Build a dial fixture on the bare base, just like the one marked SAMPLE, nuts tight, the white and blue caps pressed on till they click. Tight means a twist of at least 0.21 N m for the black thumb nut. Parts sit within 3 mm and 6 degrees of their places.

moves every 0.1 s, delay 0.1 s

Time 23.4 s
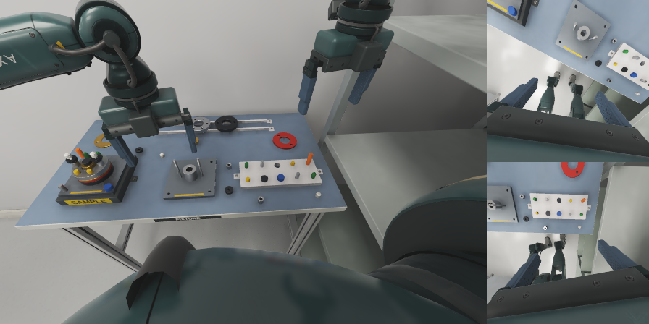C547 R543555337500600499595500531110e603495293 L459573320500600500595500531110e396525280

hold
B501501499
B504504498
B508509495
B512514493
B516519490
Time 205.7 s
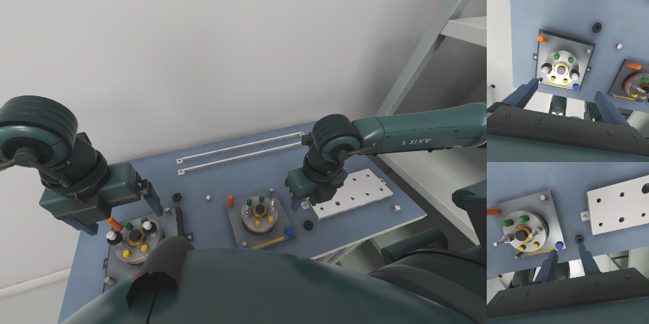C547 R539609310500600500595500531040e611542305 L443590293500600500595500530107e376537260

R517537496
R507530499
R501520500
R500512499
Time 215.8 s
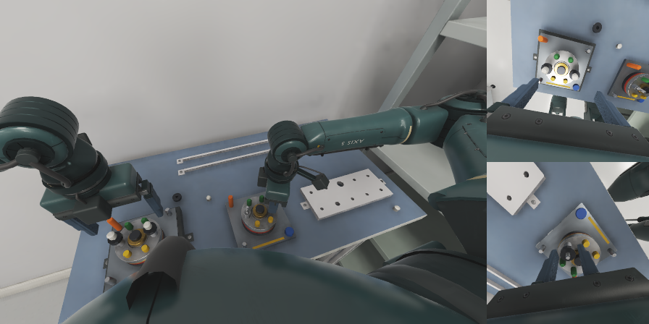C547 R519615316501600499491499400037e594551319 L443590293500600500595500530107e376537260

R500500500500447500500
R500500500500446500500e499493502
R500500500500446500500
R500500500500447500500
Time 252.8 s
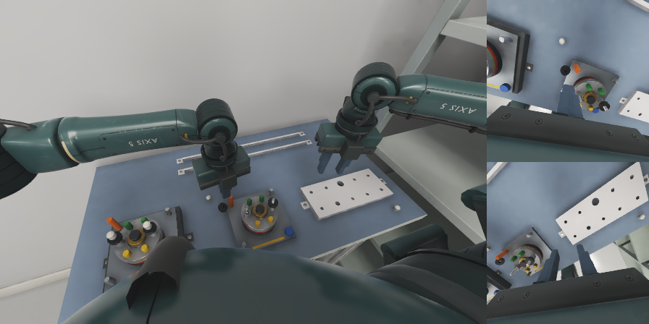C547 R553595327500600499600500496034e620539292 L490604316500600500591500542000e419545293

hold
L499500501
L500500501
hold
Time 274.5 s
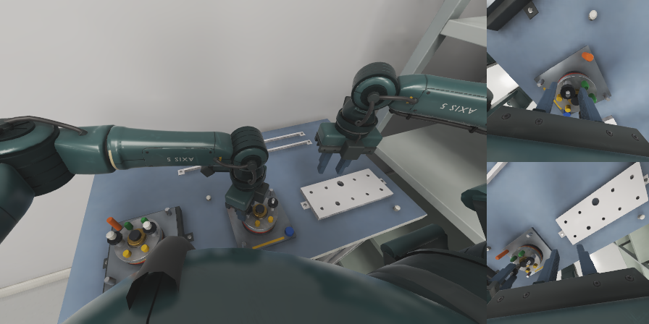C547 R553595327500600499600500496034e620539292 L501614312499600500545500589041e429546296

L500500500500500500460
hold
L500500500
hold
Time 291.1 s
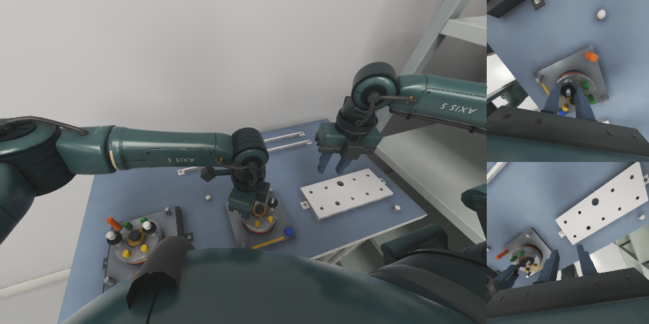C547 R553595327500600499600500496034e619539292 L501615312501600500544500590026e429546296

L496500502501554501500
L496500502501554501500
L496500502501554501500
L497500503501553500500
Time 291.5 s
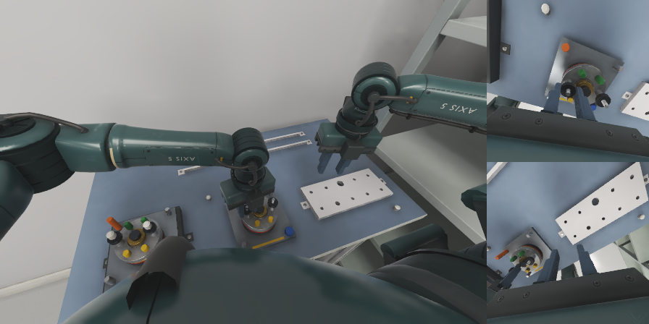C547 R553595327500600499600500496034e620539292 L501615311500600499594500533026e430545296

L497500503501554500500
L498500503501554500500
L498500503501553500500
L499500503501554499500
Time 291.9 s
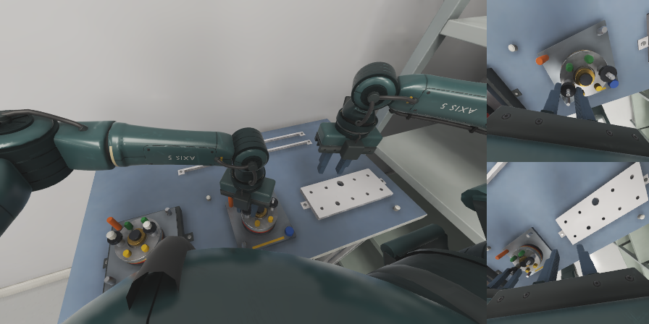C547 R553595327500600499600500496034e620539292 L501615312499600499590500457026e430544296

L499500503501554499500
L499500502501550499500
L500500502501532500500
hold
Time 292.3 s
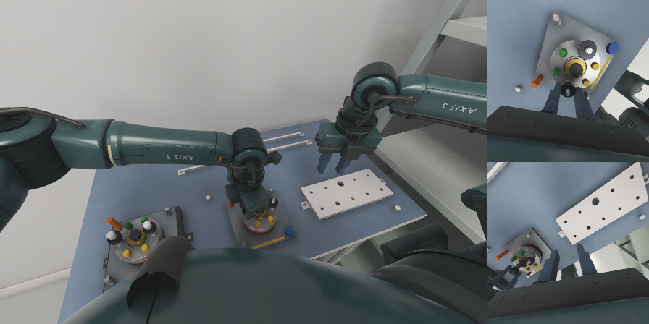C547 R553595327500600499600500496034e620539292 L501615312500600500539500408026e430543296

hold
hold
L500500501501500500515
L500500501501500500511
hold
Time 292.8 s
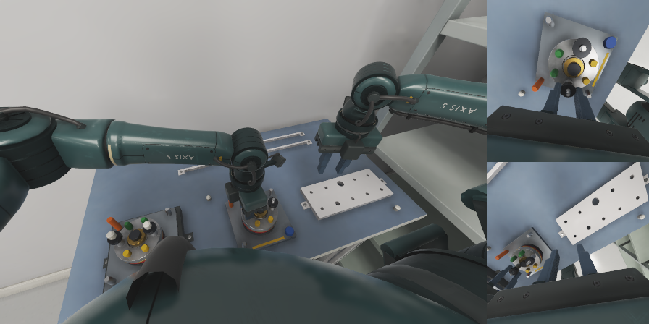C547 R553595327500600499600500496034e620539292 L501615312499600500535500406030e430543296

hold
L500500500500488500500
L500500500500467500500
L500500500500452500500
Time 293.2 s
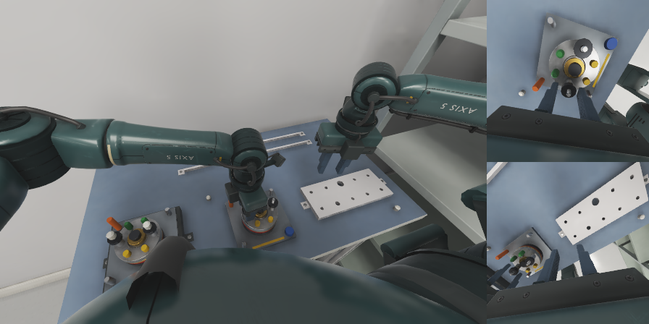C547 R553595327500600499600500496034e620539292 L501615312499600500540501408037e430543296

L500500500500446500500
L500500500500446500500
L500500500500446499500
L500500500500447499500
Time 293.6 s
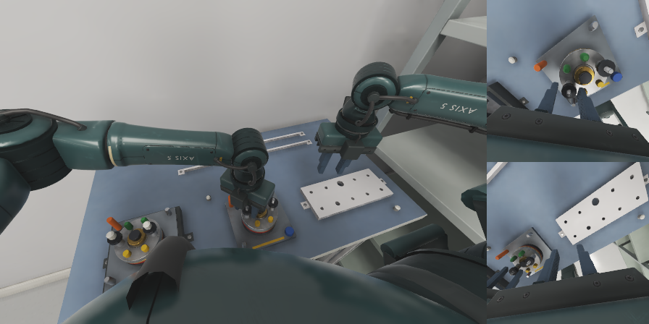C547 R553595327500600499600500496034e620539292 L501615312499600500591501459037e430544296

L500500500500446500500
L500500500499446500500
L501500500500446500500
L500500500500447500500
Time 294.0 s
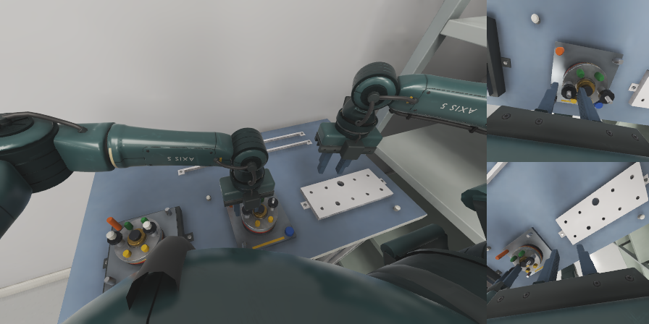C547 R553595327500600499600500496034e620539292 L501615312499600500594501534037e429545296

L500500500500446500500
L500500500500446500500
L500500500500446500500
L500500500500446500500
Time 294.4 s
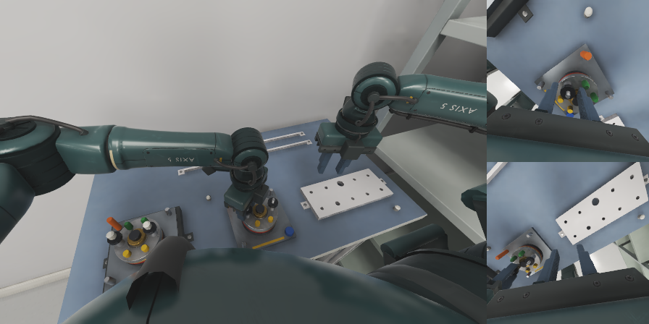C547 R553595327500600499600500496034e620539292 L501615312499600500544500590037e429546296

L500500500500446500500
L500500500500446500500
L500500500500446500500
L500500500500446500500
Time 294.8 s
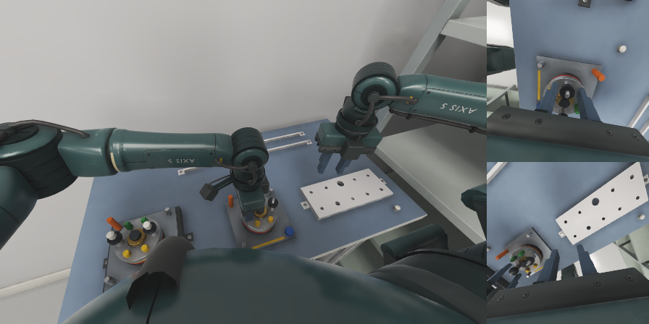C547 R553595327500600499600500496034e620539292 L501615312499600500468500595037e429548295

L500500500500446500500
L500500500500446500500
L500500500500447500500
L500500500500446500500
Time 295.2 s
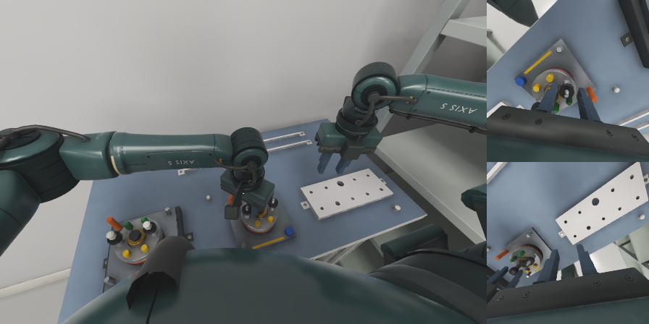C547 R553595327500600499600500496034e620539292 L501615312499600500411500545037e429550295

L500500500500445500500
L500501500500446500500
L500500500500446500500
L500500500500446500500
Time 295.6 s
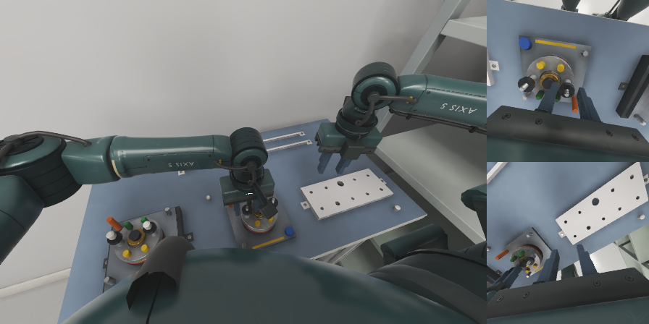C547 R553595327500600499600500496034e620539292 L501615312500600500405500469037e428553295

L500500500500446500500e499503499
L500500500500446500500
L500500500500446500500
L500500500499458500500
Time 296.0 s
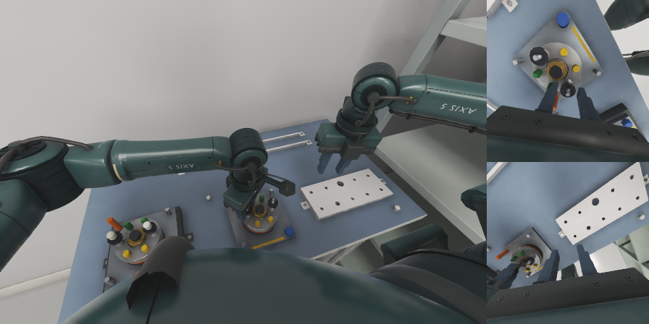C547 R553595327500600499600500496034e620539292 L501615312500600500454500411037e428555294

L500500500499479500500
hold
hold
L500500500500500500463
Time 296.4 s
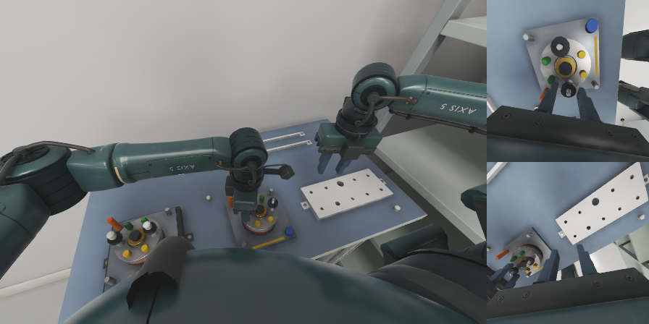C547 R553595327500600499600500496034e620539292 L501615312500600500491500400037e428556294

hold
hold
hold
L500500500501512500500
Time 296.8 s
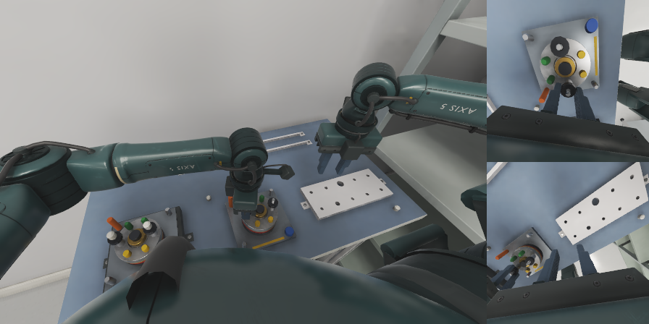C547 R553595327500600499600500496034e620539292 L501615312500600500491500400026e428556294

L500500500501533500500
L500500500500548500500
L500500500500554500500
L500500500500554500500
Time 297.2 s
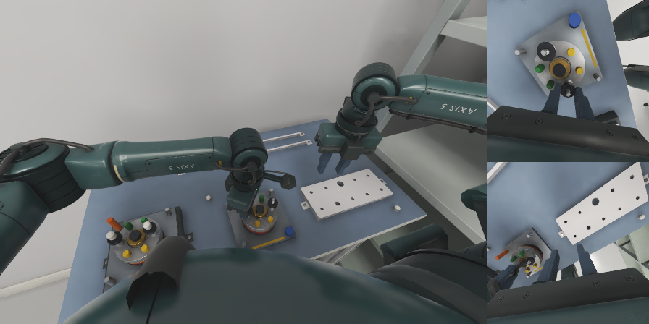C547 R553595327500600499600500496034e620539292 L501615312500600500454500411026e428555294

L500500499501554500500
L499500499501554500500
L499500499500554500500
L499500499500554500500
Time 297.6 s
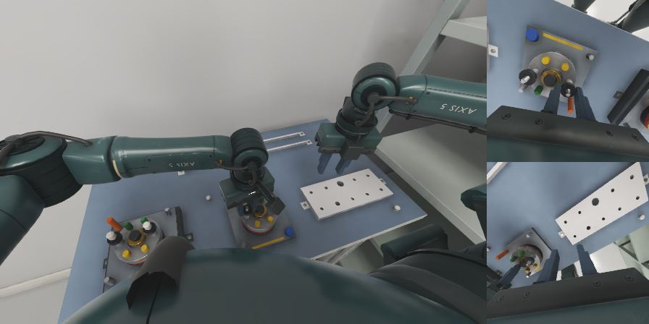C547 R553595327500600499600500496034e620539292 L501615312500600500405500469026e429552295

L498500498500554500500
L498500498500555500500
L497500498500554501500
L497500499500554501500
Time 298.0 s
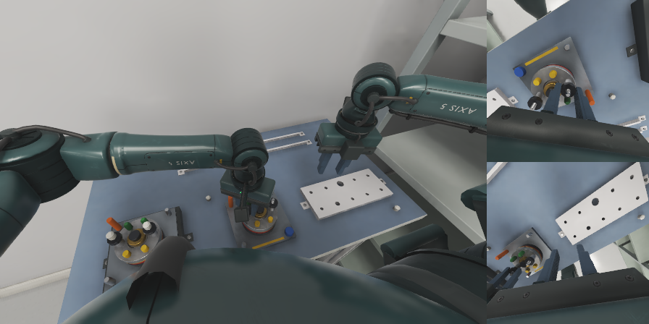C547 R553595327500600499600500496034e620539292 L501615312500600500411500545026e429550295

L497500499500554501500
L496500499500553501500
L496500499500553501500
L496500500500553501500
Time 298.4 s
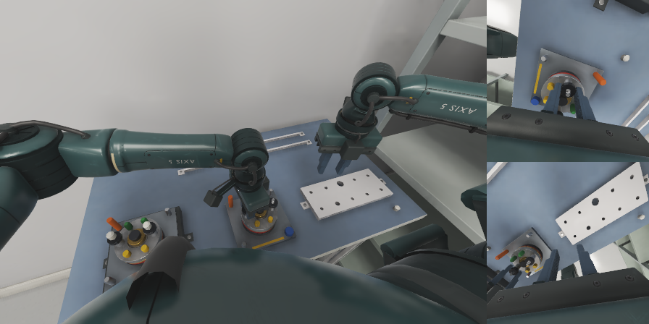C547 R553595327500600499600500496034e620539292 L501615312501600500469500595026e429548295

L496500500501554501500
L496500501501554501500
L496500501501554501500
L496500501501554501500
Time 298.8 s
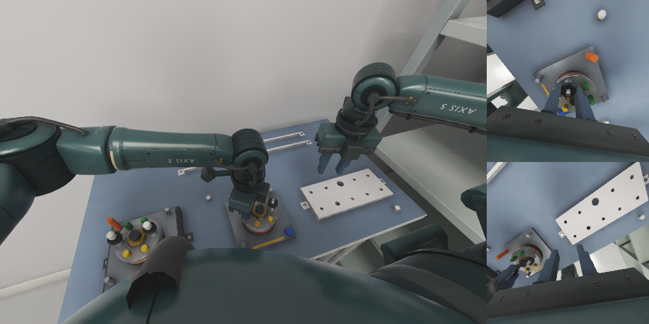C547 R553595327500600499600500496034e620539292 L501615312501600500544500590026e429546296

L496500502501553501500
L497500502501554501500
L497500502501554501500
L497500502501554500500
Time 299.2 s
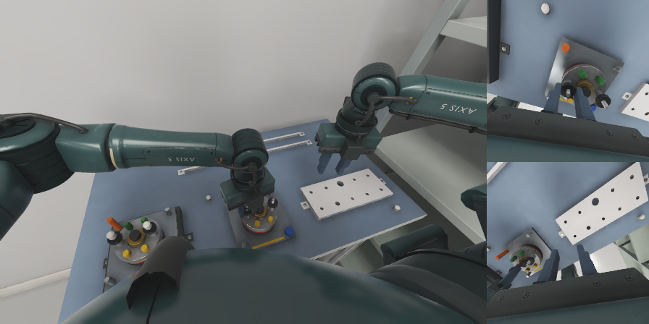C547 R553595327500600499600500496034e620539292 L501615312500600499594500533026e430545296

L498500502501553500500
L498500502501553500500
L498500502501554500500
L499500502501554500500
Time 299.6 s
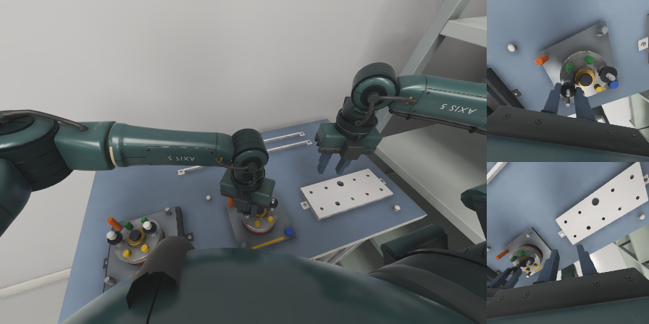C547 R553595327500600499600500496034e620539292 L501615312500600499591500458026e430544296

L499500502501554500500
L499500502501543500500
L500500501501522500500
L500500501
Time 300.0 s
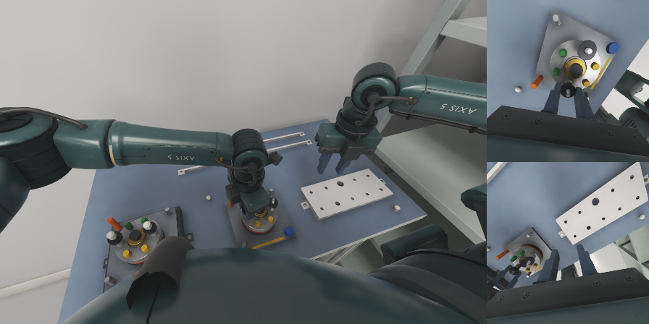C547 R553595327500600499600500496034e620539292 L501616312499600500540500408026e430543296

hold
hold
L500500501501500500514
L500500501501500500511
hold
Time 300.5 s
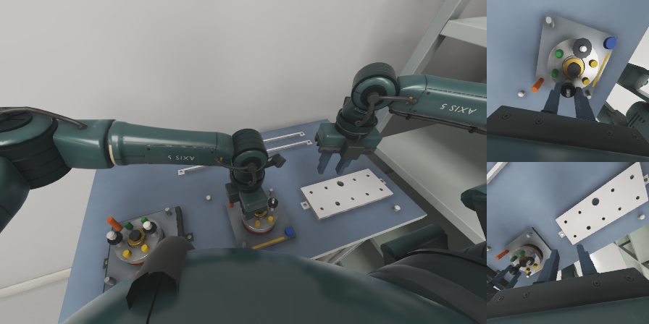C547 R553595327500600499600500496034e620539292 L501615312499600500535500406029e430543296

L500500500500500500500
L500500500500488500500
L500500500500468500500
L500500500500453500500
